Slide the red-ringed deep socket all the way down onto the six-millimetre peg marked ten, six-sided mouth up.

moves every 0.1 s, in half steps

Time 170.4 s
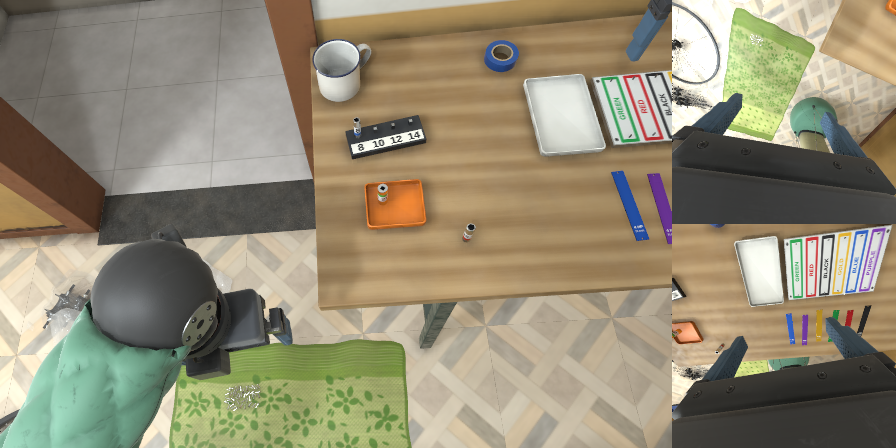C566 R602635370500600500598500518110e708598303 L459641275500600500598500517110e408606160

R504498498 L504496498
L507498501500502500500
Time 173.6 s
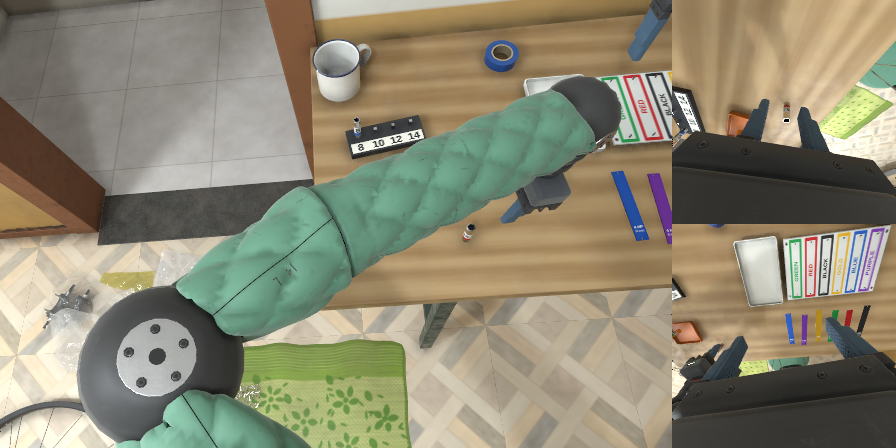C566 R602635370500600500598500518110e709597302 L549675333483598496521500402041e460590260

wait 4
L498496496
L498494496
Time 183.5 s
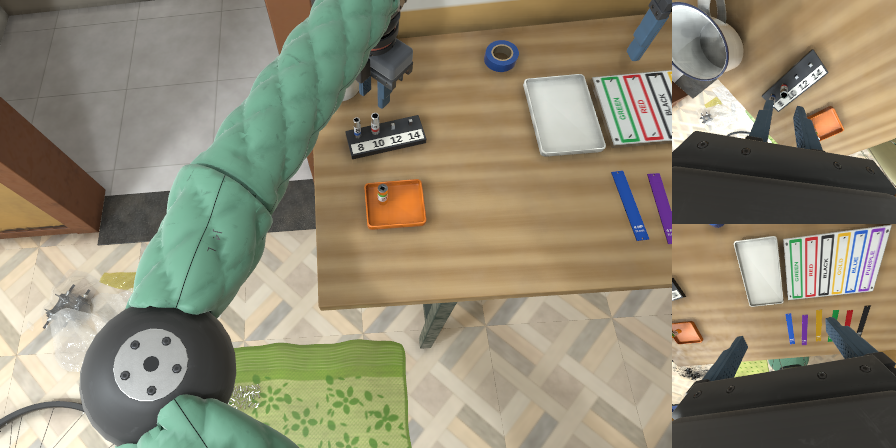C566 R602635370500600500598500518110e709597302 L502665379500600501573500432029e457597259

L501488497
hold
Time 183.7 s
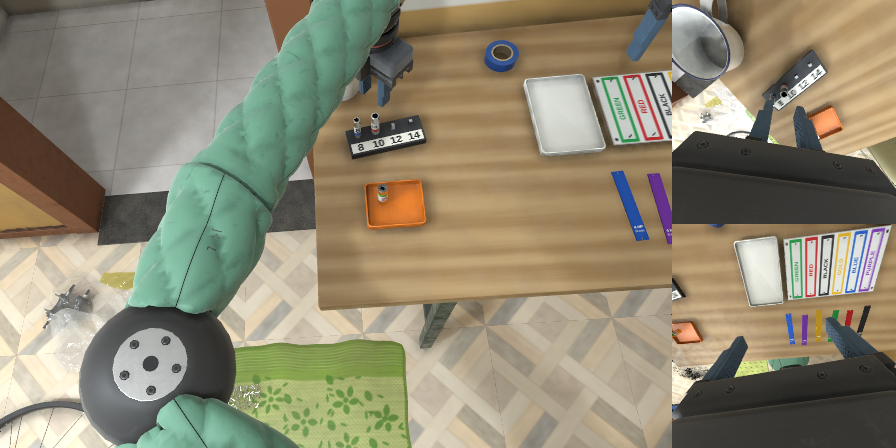C566 R602635370500600500598500518110e709597302 L502665379500600501573500432029e457596259

hold
hold
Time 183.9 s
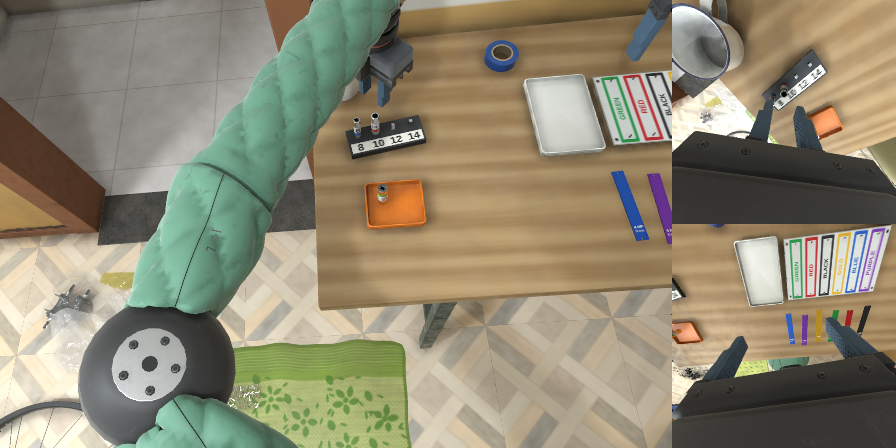C566 R602635370500600500598500518110e709597302 L502665379500600501573500432029e457596259

hold
hold
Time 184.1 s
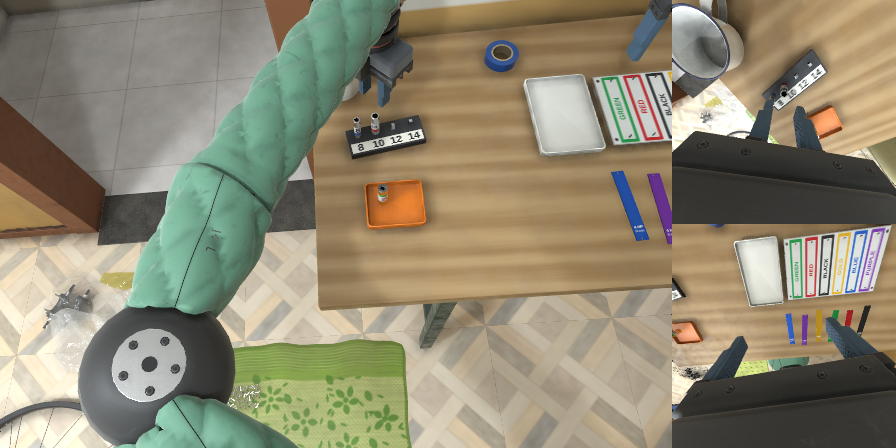C566 R602635370500600500598500518110e709597302 L502665379500600501573500432029e457596259

hold
hold
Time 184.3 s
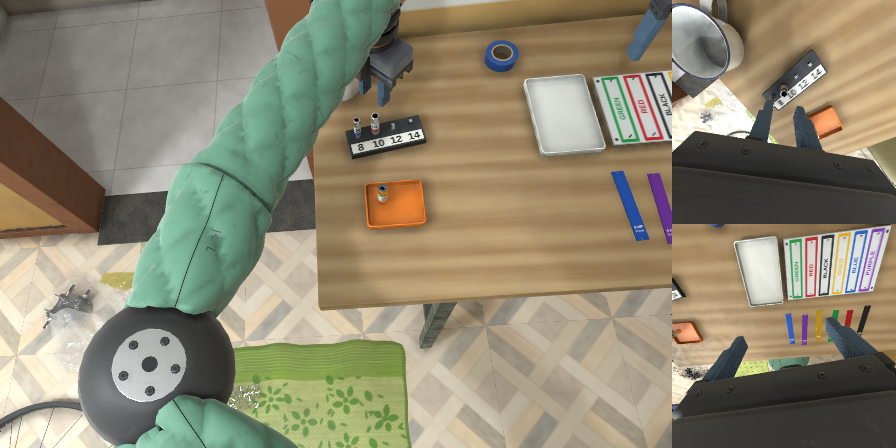C566 R602635370500600500598500518110e709597302 L502665379500600501573500432029e457596259

done
